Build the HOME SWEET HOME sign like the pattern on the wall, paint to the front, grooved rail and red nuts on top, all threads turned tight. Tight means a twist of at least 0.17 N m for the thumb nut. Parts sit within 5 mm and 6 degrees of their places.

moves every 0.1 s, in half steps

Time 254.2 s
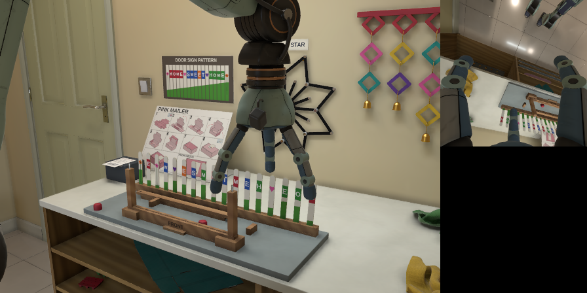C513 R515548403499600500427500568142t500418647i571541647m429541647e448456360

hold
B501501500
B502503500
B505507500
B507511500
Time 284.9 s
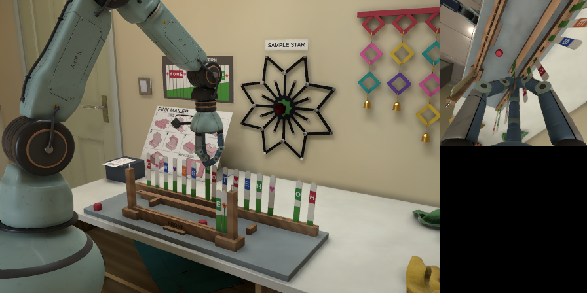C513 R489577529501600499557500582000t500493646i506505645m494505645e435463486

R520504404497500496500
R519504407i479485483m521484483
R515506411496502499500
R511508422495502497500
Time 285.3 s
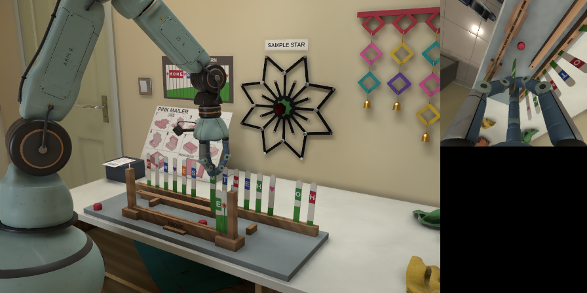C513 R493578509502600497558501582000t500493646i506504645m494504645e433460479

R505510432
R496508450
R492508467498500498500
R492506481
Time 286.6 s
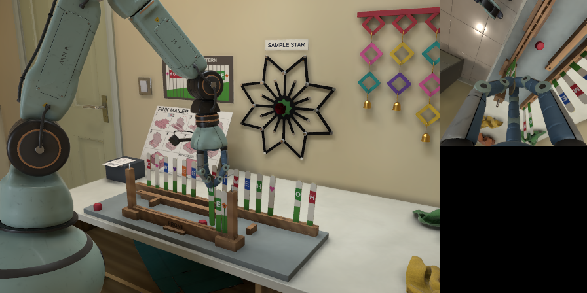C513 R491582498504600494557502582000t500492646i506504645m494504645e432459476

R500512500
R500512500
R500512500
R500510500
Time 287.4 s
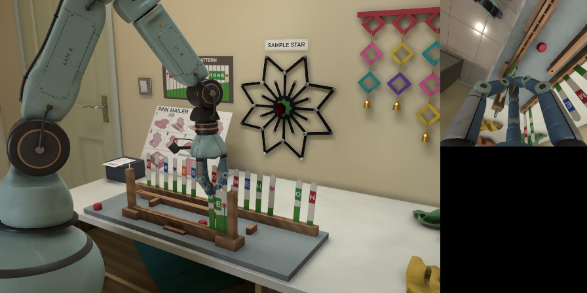C513 R491587498504600495557502582000t500492646i506504645m494504645e435460477

R501510496502500500500
R502510498502500502500
R504510497503500504500
R504510497503500504500
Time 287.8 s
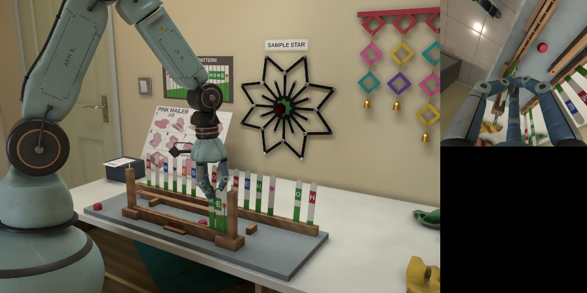C513 R491589497504600496557501582000t500492646i506504645m494504645e437461477

R504508497
R502504500
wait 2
Rt500519489i479486483m522486483
Rt500509495i489493493m511493493
Rt500499500i500500501m500500501
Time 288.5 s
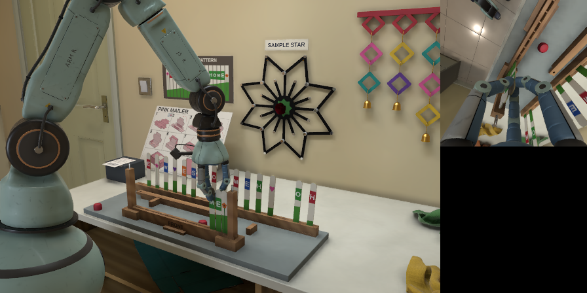C513 R492590497503600497557501582000t500492646i506504645m494505645e438462478

Rt500498500i502501500m498501500
Rt500496500i503502500m497502500
Rt500494499i506503499m494503499
Rt500493500i508504500m492503500
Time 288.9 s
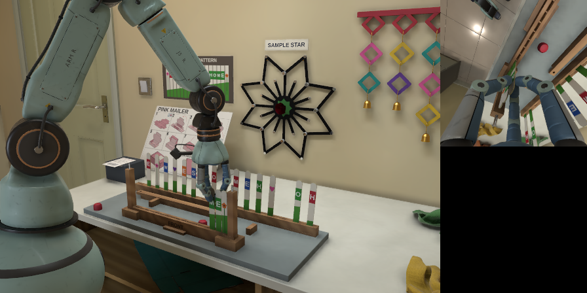C513 R492590497503600497557501582007t500487646i509506645m491507646e438462478

Rt500496500i506502501m494502501
hold
R500488502i501500501
R500470502
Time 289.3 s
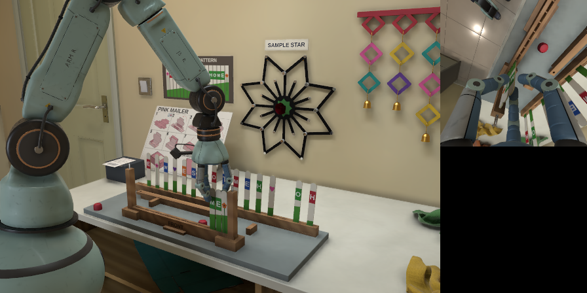C513 R492589497503600497557501582018t500483646i515509646m485509646e438461477

R509450502
R521438502500500502500
R546448507
R580470515502500502500
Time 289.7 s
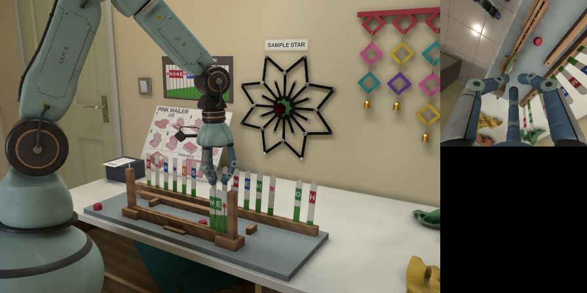C513 R497578498502600498557501582018t500483646i515509647m485509647e434459475

R602490523
R609498524
R609502524500500500500
R606502522
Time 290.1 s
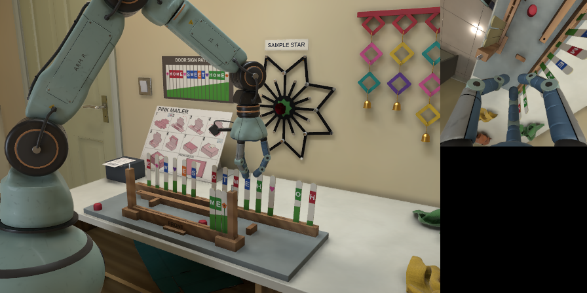C513 R519576503501600498557501582018t500483646i515509647m485509647e450468479

R606502522500500500500
R606502522502500500500
R602510521
R596522520
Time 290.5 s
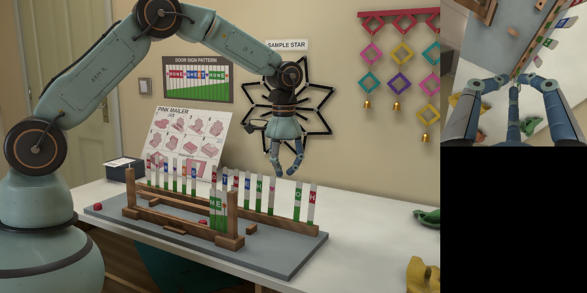C513 R542577508500600499557501582018t500483646i515509647m485509647e466482483

R568540515502500500500
R532554508
R509552502
R500538500
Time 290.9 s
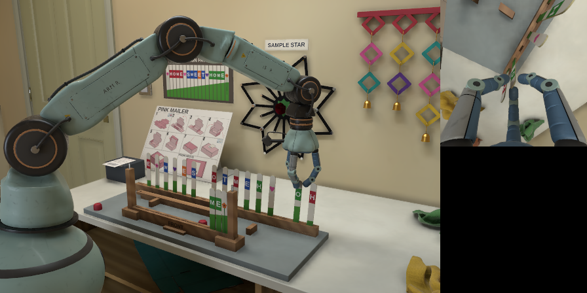C513 R551587510499600500557501582018t500483646i515509647m485509647e475493485

R498522500500500500500
R500510500
hold
hold
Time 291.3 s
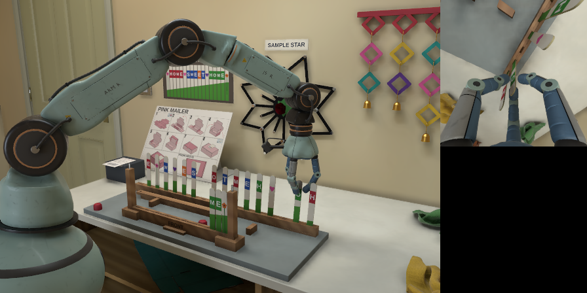C513 R551590510499600500557501582018t500483646i515509647m485509647e475495485

Ri499500500m501499500
R500498502t500504500i496498500m504497500
hold
R500498502t500504500i496497500m505498500
Rt500504500i496497500m505498500
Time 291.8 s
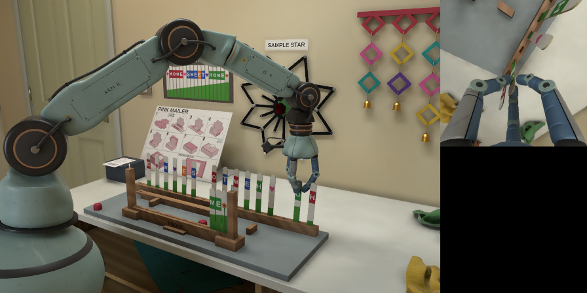C513 R551590510499600500557501582011t500486646i512507647m488506647e475494485

Rt500504500i496497500m505498500
Rt500504501i495497500m505497500
R500492500t500499500i499500499m505497499
R500482500t500507496i490494494m509494494
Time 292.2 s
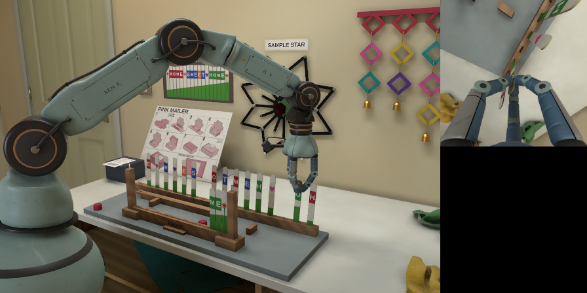C513 R551589510499600500557501582004t500489647i509505648m493505648e475494485

R502470498t500515491i481489486m518489486
R499458496t500521487i475485480m524486480
R478452494m523486481
R451454491i476486481
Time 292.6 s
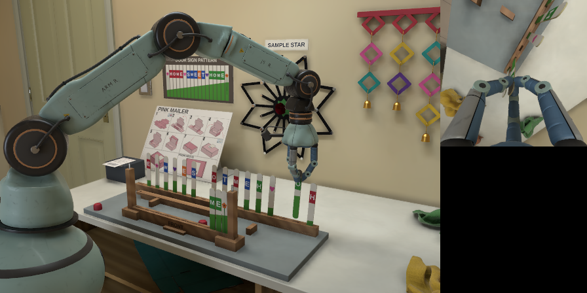C513 R549581509499600500557501582000t500491646i506503645m495503646e472490484

R421468493m523486480
R400486497498500498500
R392498501
R389500503498500498500
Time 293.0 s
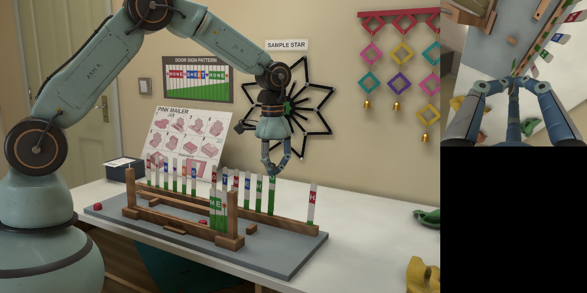C513 R530577508501600499557500582000t500491645i506503645m495503645e457474482

R391500503498500498500
R390502501498500498500
R391504497
R395504492498500500500
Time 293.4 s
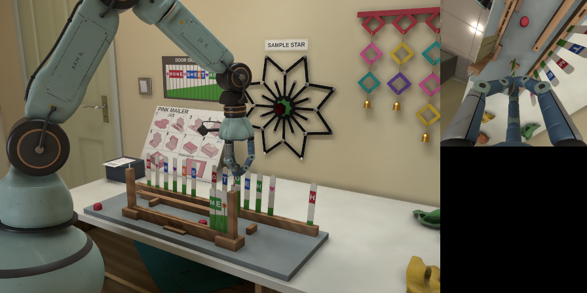C513 R506577508503600498557500582000t500491645i506503645m495503645e441464480

R409508485
R424510478498500500500
R448510475
R467508476498500500500
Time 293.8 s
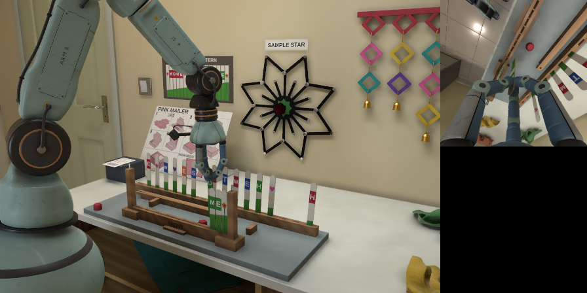C513 R491579505504600496557501582000t500491645i506503645m495503645e431458476

R482506483
R495504493500500500500
R500502498
hold
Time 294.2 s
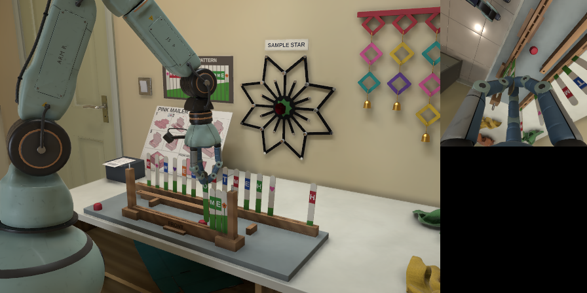C513 R487580502504600496557501582000t500491645i506503645m495503645e429458476

hold
R500502500
R498506498498496500500
R497510496
R498512498498498498500
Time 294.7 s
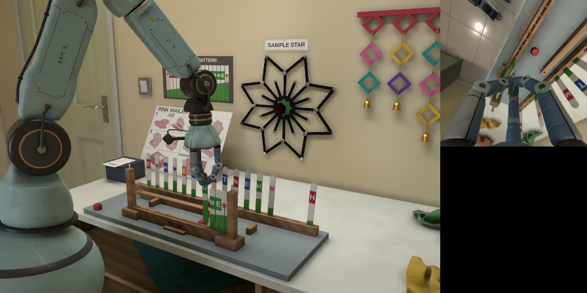C513 R487581501504600495556502583000t500491645i506503645m495503645e430458476

R500510500
R500510500
R500510500
R500512498
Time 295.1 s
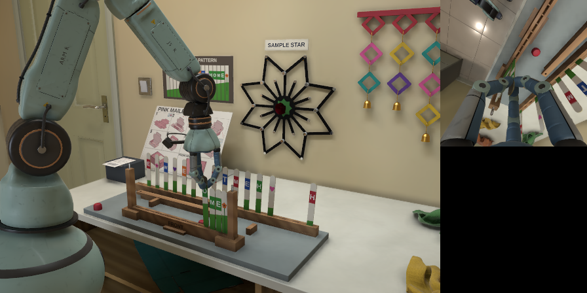C513 R487584501505600494556502583000t500491645i506503645m495503645e431459477

R500512498
R498512498
R498510498502500500500
R500510498
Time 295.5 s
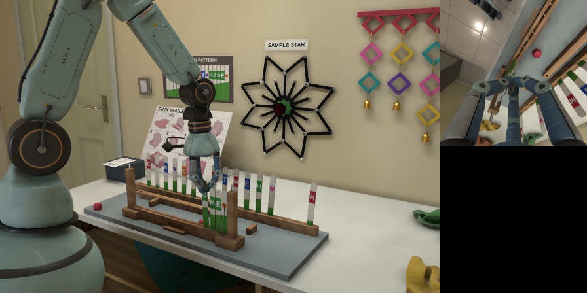C513 R487586501505600495556501583000t500491645i506503645m495503645e432459477

R500510498502500500500
R502510498
R504510497502500502500
R504512497503500504500
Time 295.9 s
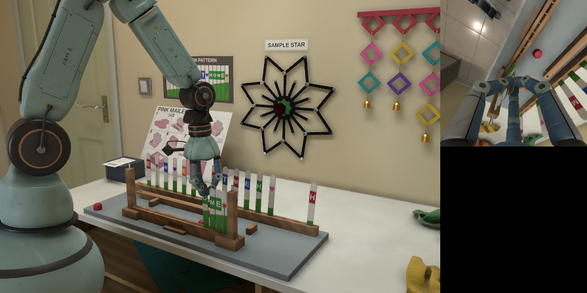C513 R487588500505600496556500583000t500491645i506503645m495503645e434460478

R504510497503500504500
R502506498
hold
hold
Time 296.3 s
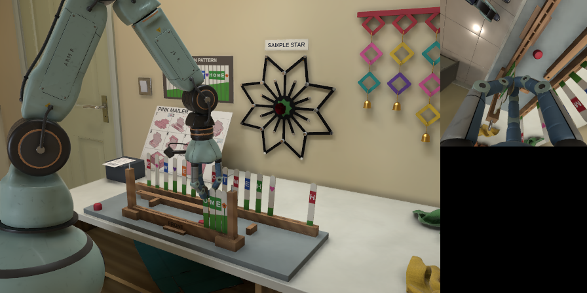C513 R487590500503600498556500583000t500491645i506503645m495503645e436461478

Rt500518489i478487483m522487482
Rt500509496i489493493m511493493
Rt500499500i500500501m499500500
R500500502t500498500i502501500m498501500
Rt500496499i504502499m497502499
Rt500494500i506503500m493504500
Rt500493500
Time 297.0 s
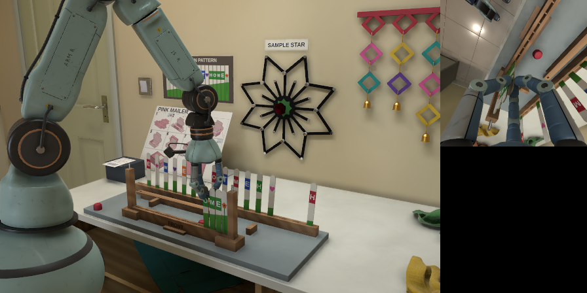C513 R487590500503600498556500583005t500487646i509505645m493505645e436461478

Rt500497501i505503501m494503501
hold
R500488500
R502468502
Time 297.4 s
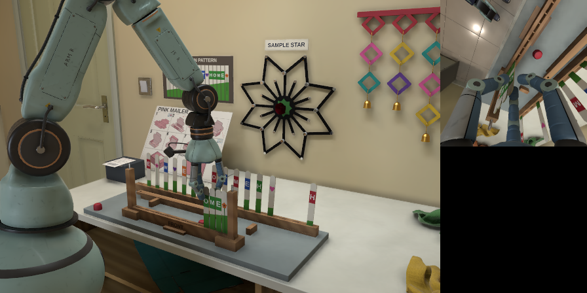C513 R488589500503600498556500583017t500483647i514508646m486508646e435460478

R507450505m499500500
R516440509500500502500
R538450525
R566470546
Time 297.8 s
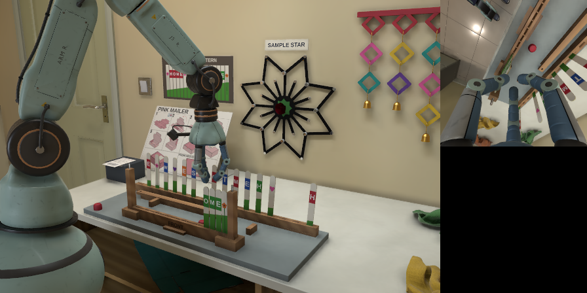C513 R492577503502600498556500583018t500483647i514508646m485508646e431458476

R583490559500502502500
R589500560
R587502561502500502500
R587502561
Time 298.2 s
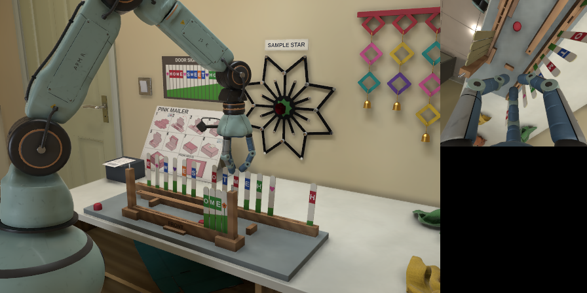C513 R510576516500600498556501583018t500483647i514508646m485508646e445467483

R580510558
R573526553502502500500
R552542539
R524554518
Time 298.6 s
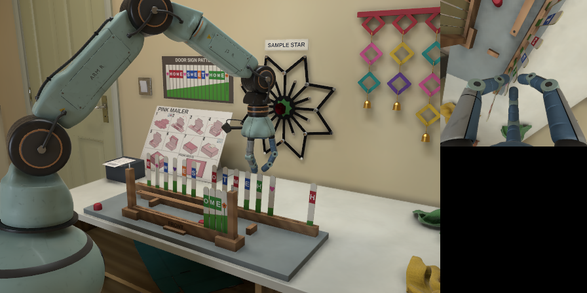C513 R525581527500600499557501582018t500483647i514508646m485508646e458478491

R505550503502500500500
R500538498
R500522498
hold
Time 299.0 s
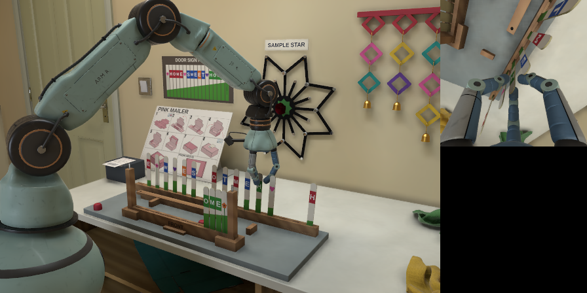C513 R526589527499600499557501582018t500483647i514508646m485508646e461482492

hold
Rt500501500
Rt500505500i496498500m504498500
R500500500500500502500
Rt500505500m504498500
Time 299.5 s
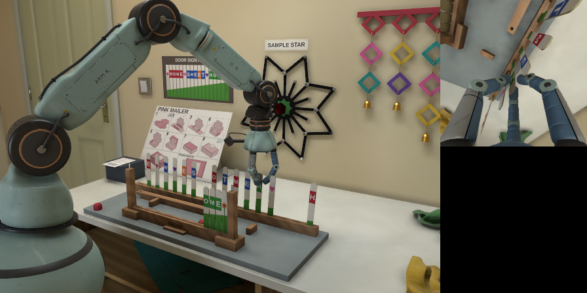C513 R526590527499600500557501582012t500487647i512507646m487507646e461482492

Rt500505500i496498500m504498500
Rt500505500i496498500m504498500
R500498500t500505500i496498500m504497500
R500492500t500504498i496497498m504497498
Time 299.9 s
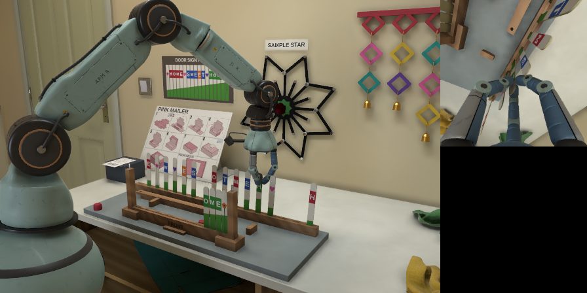C513 R526589527499600500557501582005t500491647i509506647m491506647e461482492

R502484500t500511493i486491491m514491491
R502468500t500518487i478486482m522487482
R500456498t500521486i476485480m524486480
R483452487i478485482m522486482
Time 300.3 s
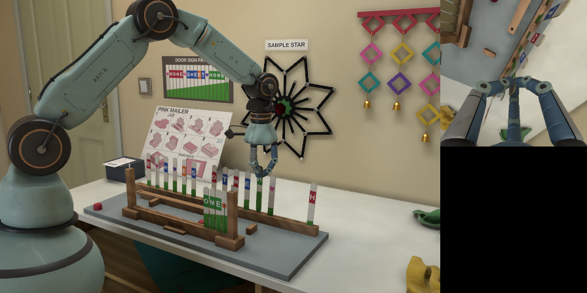C513 R526583527499600500557501582000t500493645i506505645m494505645e459480491

R463456477i479485483m521486483
R437470467498500498500
R417486461
R407496459498500498500
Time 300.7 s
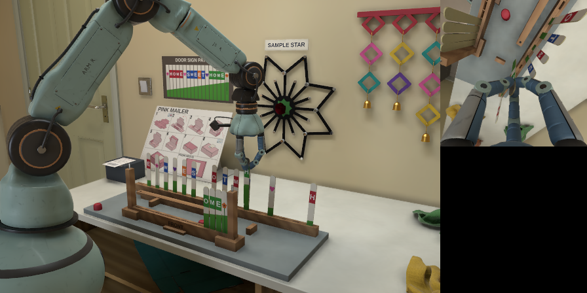C513 R514577520500600499557501582000t500493645i506505645m494505645e448469486

R407502459498500498500
R409504461498500498500
R415506463498500498500
R426508465498500498500i480484483m520485483
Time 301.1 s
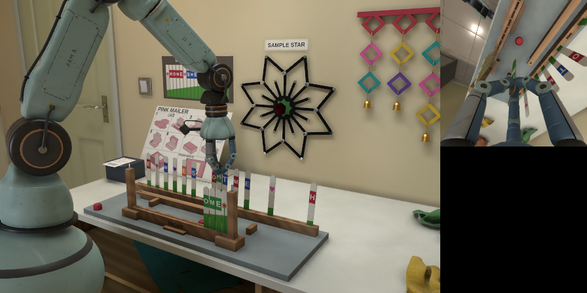C513 R494578512503600498557500582000t500493645i506505645m494505645e434461480

R439510467498502498500
R455510470
R473508475498500500500
R487506484
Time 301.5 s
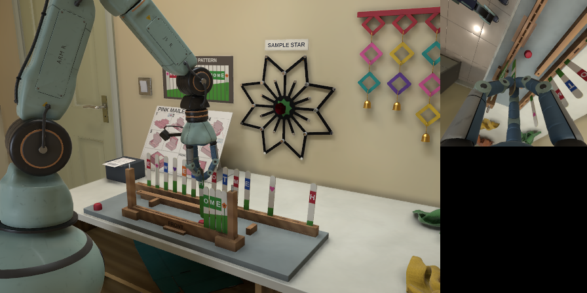C513 R484580505504600497558501582000t500493645i506505645m494505645e428457476

R495504493
hold
hold
hold
R500502500500498500500i481483484m520484484
